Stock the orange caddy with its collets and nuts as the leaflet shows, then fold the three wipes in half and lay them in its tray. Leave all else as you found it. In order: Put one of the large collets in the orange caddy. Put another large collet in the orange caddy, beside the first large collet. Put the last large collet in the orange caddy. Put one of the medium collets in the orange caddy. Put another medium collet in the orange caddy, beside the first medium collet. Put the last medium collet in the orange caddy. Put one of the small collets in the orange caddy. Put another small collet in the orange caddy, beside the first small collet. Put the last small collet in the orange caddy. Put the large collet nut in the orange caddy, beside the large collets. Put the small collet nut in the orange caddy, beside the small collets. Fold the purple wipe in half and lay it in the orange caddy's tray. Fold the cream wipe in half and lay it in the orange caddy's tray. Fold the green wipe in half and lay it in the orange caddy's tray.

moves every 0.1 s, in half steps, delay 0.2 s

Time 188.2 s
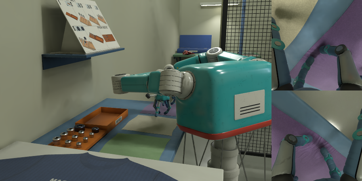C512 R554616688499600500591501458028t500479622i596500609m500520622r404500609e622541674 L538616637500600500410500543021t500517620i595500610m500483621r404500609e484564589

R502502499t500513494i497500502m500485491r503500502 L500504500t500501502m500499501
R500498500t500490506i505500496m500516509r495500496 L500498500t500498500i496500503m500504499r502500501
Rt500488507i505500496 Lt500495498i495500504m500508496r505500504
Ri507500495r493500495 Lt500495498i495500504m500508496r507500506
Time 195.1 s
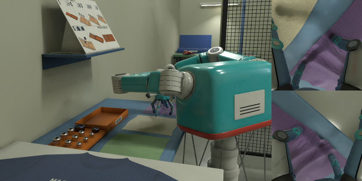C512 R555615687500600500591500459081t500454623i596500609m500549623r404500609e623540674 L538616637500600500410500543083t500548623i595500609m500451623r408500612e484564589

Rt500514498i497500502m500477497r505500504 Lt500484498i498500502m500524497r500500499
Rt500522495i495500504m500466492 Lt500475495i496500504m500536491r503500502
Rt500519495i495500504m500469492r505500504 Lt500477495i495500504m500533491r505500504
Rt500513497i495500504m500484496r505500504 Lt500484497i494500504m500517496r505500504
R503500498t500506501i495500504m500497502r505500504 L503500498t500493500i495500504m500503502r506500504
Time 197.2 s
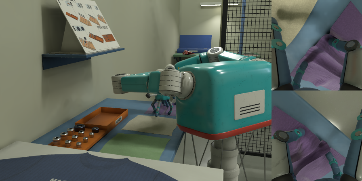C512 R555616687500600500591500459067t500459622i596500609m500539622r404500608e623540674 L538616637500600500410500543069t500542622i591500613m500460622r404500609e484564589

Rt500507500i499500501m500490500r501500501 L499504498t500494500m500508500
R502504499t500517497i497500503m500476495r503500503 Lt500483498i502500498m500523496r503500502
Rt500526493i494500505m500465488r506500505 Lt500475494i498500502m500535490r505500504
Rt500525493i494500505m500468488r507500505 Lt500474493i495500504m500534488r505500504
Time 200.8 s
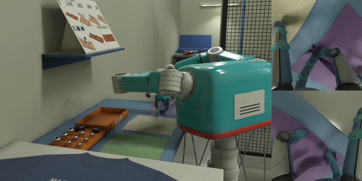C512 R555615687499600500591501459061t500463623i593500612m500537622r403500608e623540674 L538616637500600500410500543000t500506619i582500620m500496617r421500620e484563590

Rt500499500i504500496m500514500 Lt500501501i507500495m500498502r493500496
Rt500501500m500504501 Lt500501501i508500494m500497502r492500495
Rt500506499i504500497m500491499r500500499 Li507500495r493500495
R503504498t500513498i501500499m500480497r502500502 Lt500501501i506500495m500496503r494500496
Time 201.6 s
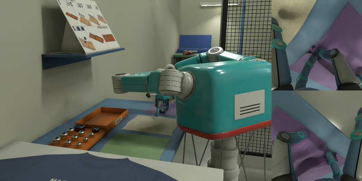C512 R555616687499600500591501459039t500472620i592500612m500525619r409500613e623540674 L538616637500600500410500543000t500507622i591500613m500494621r409500613e484563590

R502502499t500501502i496500503m500503503r505500504
Rt500499502i498500501m500505503
R502504499t500499502i501500499m500504503r499500499 Li504500496
Rt500498502i503500498m500504502r496500497 Lr499500499
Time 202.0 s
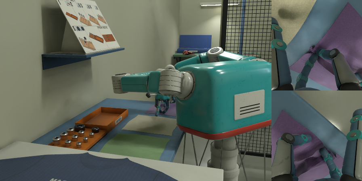C512 R555616687498600500591501459027t500477620i587500616m500518619r413500616e623540674 L538615637500600500410500543000t500508622i591500613m500494621r406500610e484563590

Rt500495502i504500497m500507502r493500495
Rt500490502i509500493m500513503
R503504498t500486502i505500496m500517503r491500493
Rt500485503i506500495m500518503
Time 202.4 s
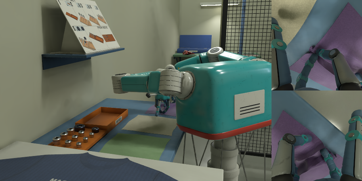C512 R555616687498600500591502459029t500477621i587500616m500520620r413500616e623540674 L538616637500600500410500543000t500508623i591500613m500494621r406500610e484563590

Rt500486502i505500496m500519503r494500495
Rt500488502m500519503
R502504499t500489502m500518503
Rm500518503
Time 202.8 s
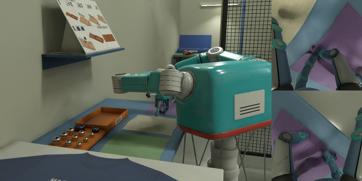C512 R555616687498600500591502459047t500468622i594500611m500528621r406500610e623540674 L538615637500600500410500543000t500508623i591500613m500494621r406500611e484563590

Rm500517502
Rt500501500m500508502
Rt500506499i499500501m500494500r501500501
R503504498t500514497i497500503m500483496r503500503
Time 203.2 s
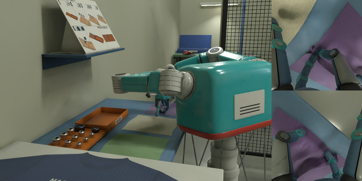C512 R554615687498600500591502459060t500460623i596500609m500534622r404500608e623540674 L538616637500600500410500543000t500508623i591500613m500494621r406500611e484563590

Rt500521494i494500505m500474491r506500505
Rt500520493i494500505m500473489r507500505
Rt500512496i494500504m500486495r506500504
R501500497t500503501i495500504m500499502r505500504
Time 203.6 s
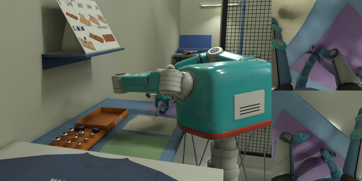C512 R555616687499600500591501459027t500476620i592500612m500516617r408500612e623540674 L538616637500600500410500543000t500508623i591500613m500494621r406500611e484563590

R501500497t500497504i494500504m500506506r506500504
R502500499t500484506i508500493m500525509r492500494
R502498499t500481505i507500495r492500494 L502498499
Rt500480504i509500493m500519504
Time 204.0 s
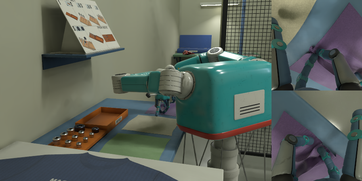C512 R555616687499600500591501459016t500482619i586500617m500512618r414500617e623541674 L538615637500600500410500543000t500508623i591500613m500494621r406500611e484563590

Rt500484502m500517503r496500496
Rt500487501m500515502
Rt500491501m500515503r498500498
R502504499t500496500m500514502r498500498
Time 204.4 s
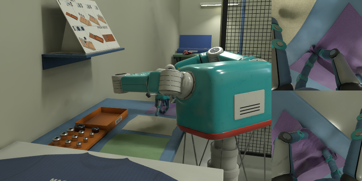C512 R555616687498600500591502459047t500466622i596500609m500527621r406500610e623540674 L538615637500600500410500543001t500508623i591500613m500493621r406500611e484563590

Rt500499500m500514503r498500498
Rt500501500m500514503
Rt500503500m500515503
Rt500504500r498500498
Rm500515503
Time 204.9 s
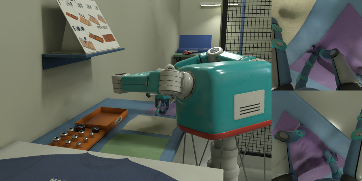C512 R554616687499600500591501459054t500463622i596500609m500530622r408500612e623540674 L538615637500600500410500543001t500508623i591500613m500493621r406500611e484563590

Rt500504501m500516504r498500498
Rr496500496
R505506497t500503500m500516503
Rt500502500m500517503
R505506497t500502500
Rt500503500m500502501
Rt500507498i498500501m500491498r497500498
R505504497t500512496i495500504m500483494r501500500
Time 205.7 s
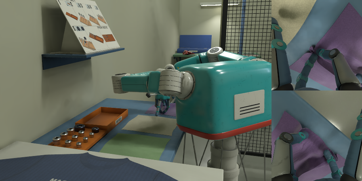C512 R554615687499600500591501459049t500469623i596500609m500531623r408500612e623540674 L538615637500600500410500543001t500508623i591500613m500493621r406500611e484563590

Rt500510497i495500504m500486496r504500503
Rt500509497i495500504m500486495r505500504
R502500499t500504500i495500504m500495500r506500504
R502502499t500501501i495500504m500500502r506500504
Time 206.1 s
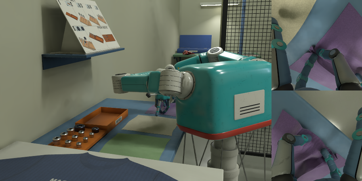C512 R554616687499600500591501459025t500478620i592500612m500517619r410500613e623540674 L538615637500600499410500543001t500508623i591500613m500493621r406500611e484563590

Rt500499502i494500504m500504503
Ri496500503m500504503r503500502
R502504499t500498502i499500500r501500500
Ri502500499m500503502r499500499
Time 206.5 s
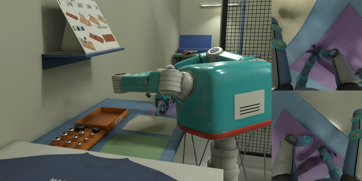C512 R554616687498600500591501459021t500481620i587500616m500515620r415500617e623540674 L538615637500600500410500543001t500508623i591500613m500493621r406500611e484563590

Rt500496502i506500496m500506502r494500496
Rt500493502i508500494m500509502r490500493
R503504498m500510503r490500492
Rt500491503m500511503r492500494
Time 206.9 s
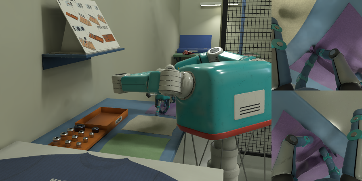C512 R554616687498600500591502459022t500481621i589500615m500516620r413500616e623540674 L539615637500600500410500543001t500508623i591500613m500493621r406500611e484563590

Rt500491503i503500497m500512503
Rt500490504m500513504
Rt500489504i504500497m500513504
R502504499t500497502i505500495m500503502
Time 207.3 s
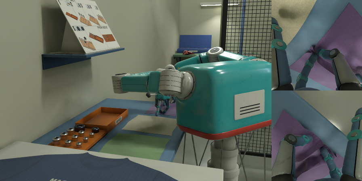C512 R555616687498600500591501459029t500479621i591500613m500521621r404500608e623540674 L539615637500600500410500543001t500508623i591500613m500493621r406500611e484563590

R502504499t500503499i503500497m500495499r502500502
Rt500508497i499500500m500488496r505500504
Rt500513494i497500502m500480491r506500505
R502502499t500517491i497500502m500476486r505500504
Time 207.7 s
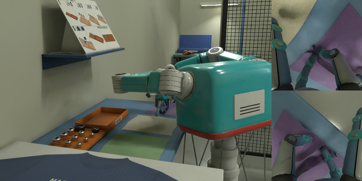C512 R555616687498600500591501459029t500478622i591500613m500521621r404500609e623540674 L539615637500600500410500543001t500508623i591500613m500493621r406500611e484563590

Rt500513494i498500501m500483491r505500504
R499498498t500505499i499500500m500495499r505500504
R499500498t500500502m500501503r506500504
R500502500t500500502i502500499m500503503
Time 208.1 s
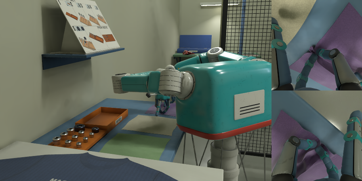C512 R555617687499600500591501459000t500491617i584500618m500504614r411500614e623541674 L539615637500600499410500543001t500508623i591500613m500493621r406500611e484563590

R502502499t500500502m500502503
Rt500500503m500502504r503500502
R503504498t500499503i504500497m500503504r502500501
R503506498i504500497r501500500
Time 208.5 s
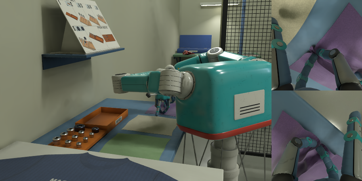C512 R554616687498600500591501459002t500491619i584500618m500506618r416500618e623541674 L538615637500600500410500543001t500508623i591500613m500493621r406500611e484563590

R503506498t500495502i507500495m500506502r495500496
Rt500491503m500510503r489500493
Rt500489504i510500492m500512504r487500491
R502504499t500488504m500513504
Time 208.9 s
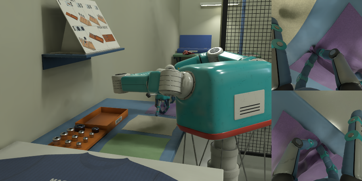C512 R554616687498600500591502459002t500492619i587500616m500507619r415500617e623541674 L539615637500600500410500543001t500508623i591500613m500493621r406500611e484563590

Rt500487505i505500495m500514505
R502504499t500486505m500514505r498500498
Rt500487505i503500497m500514505
R502504499t500496503i503500497m500504503
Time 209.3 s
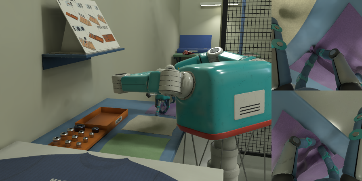C512 R555616687498600500591501459013t500486620i593500611m500513620r404500609e623541674 L539615637500600500410500543001t500508623i591500613m500493621r406500611e484563590

Rt500504499i502500499m500494498r503500502
Rt500510496i499500501m500486493r505500504
R502504499t500512494i496500503m500482490r505500504
Rt500514492i494500504m500482488r505500504
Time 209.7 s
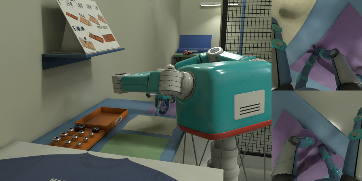C512 R554616687498600500591502459013t500486621i593500611m500513621r406500610e623540674 L539615637500600500410500543001t500508623i591500613m500493621r406500611e484563590

R503500498t500510495i495500504m500488493r505500504
R502502499t500508496i494500504m500490494r506500504
Rt500507497i494500504m500491496r506500504
R503504498t500506498i496500503m500494498r506500504
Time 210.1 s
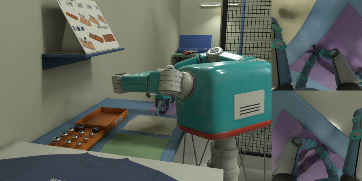C512 R554616687498600500591501459000t500492619i588500615m500504617r411500614e623541674 L538615637500600499410500543001t500508623i591500613m500493621r406500611e484563590

Rt500503499i496500502m500497500r506500503
Rt500504499i498500501r506500503
Ri499500500r506500503
Rt500507497i499500501m500492496
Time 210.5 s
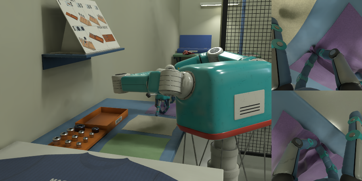C512 R554616687498600500591502459000t500492620i582500619m500505618r419500619e623541674 L539615637500600500410500543001t500508623i591500613m500493621r406500611e484563590

R503504498t500511494i498500501m500486491
Rt500515491m500481486
Rt500516490i500500499m500480485r502500501
Rt500516489i499500500m500479484
R503504498i497500501
Ri496500502
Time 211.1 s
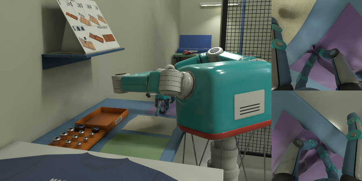C512 R554616687498600500591502459000t500493620i580500620m500505619r423500621e623541674 L538615637500600500410500543001t500508623i591500613m500493621r406500611e484563590

hold
Ri498500501
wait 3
Lt500496498m500503498
Lt500489494i502500498m500513492r501500500
Lt500482488i499500500m500522484r503500502
Lt500482487i498500502m500524481r505500504
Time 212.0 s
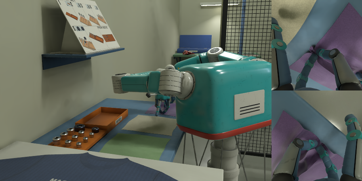C512 R554616687498600500591502459000t500493620i576500622m500505619r423500621e623541674 L538615637500600500410500543001t500507622i591500613m500494621r406500611e484563590

L499496498i497500502r504500503
R503500498 L499494498r503500502
R503496498 L500492500i498500501
R503492498 L502488499i496500502
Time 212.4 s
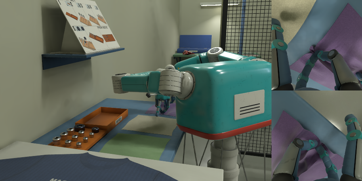C512 R554616687498600500591502459000t500493620i576500622m500505619r423500621e623541674 L538615637500600499410500543000t500503621i587500616m500497619r414500617e484563590

R502486499 L502484499i495500503r499500499
R499482498 L501482497i494500503
R499480498 L499482498i495500503
R500478500 L500480500i496500502r497500498
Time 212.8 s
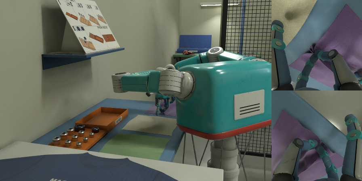C512 R555615687499600500591501459000t500493620i576500622m500505619r424500622e624540674 L538613637500600499410500543000t500504621i583500618m500497619r417500619e484562590

R502482499 L502482499t500500502i516500489m500498504r485500488
R501490497
Lt500498501m500500503
Lt500496498m500504498
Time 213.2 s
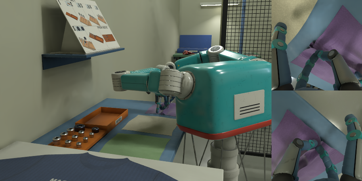C512 R555611687499600500591501459000t500493620i576500622m500505619r424500622e624538674 L538610637500600500410500543000t500505622i582500619m500496620r417500619e484560590

Lt500487492i500500499m500517489r497500497
R502498499 Li499500501m500517488r498500498
R502502499 Lt500499497m500504495
R502506499 Lt500504499i502500499m500497499r498500498
R502506499 L500496500t500515500m500483501
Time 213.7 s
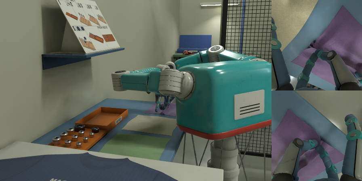C512 R555611687499600500591501459000t500493620i576500622m500505619r424500622e624538674 L538610637500600500410500543000t500504623i594500610m500496622r409500613e484560590

R502504499t500513491i501500500m500482486r499500500 L499496503t500522501m500475502
Rt500497499i508500496m500500498r492500496 Lt500528501i502500498m500470502r496500497
Rt500473504i514500492m500527505r488500493 L501498502t500526500m500472501
R499496498t500462503i515500490m500540505r484500489 L499498503m500482500
